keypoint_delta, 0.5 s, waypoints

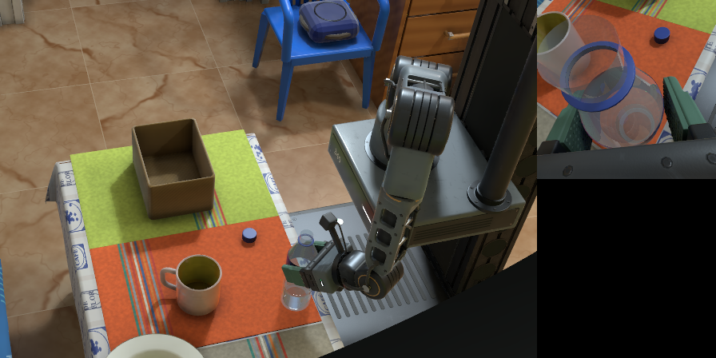R 178 1340 1069, -70 50 51, 59 0 81, 68. Camera 1897, 6 72 69, 100 -8 0

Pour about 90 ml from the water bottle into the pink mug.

R500500500505501507495500493
